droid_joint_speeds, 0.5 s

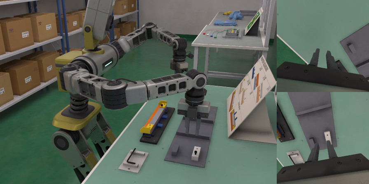R joints 94 35 -89 74 -88 94 -50, 540 -211 99, 0 0 -100, 100 -2 0, 26. L joints 124 65 -122 115 -78 84 85, 389 294 104, 0 0 -100, 64 -77 0, 23. Torso joints 366. Base. Camera 652 -1183 650, -29 88 -38, 95 31 -1

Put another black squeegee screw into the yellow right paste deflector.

[-0.05, 0.00, -0.01, -0.27, -0.03, -0.05, -0.27, 0.76, 0.00, 0.00, 0.00, 0.00, 0.00, 0.00, 0.00, 0.79, 0.000, 0.000, 0.000, 0.000]
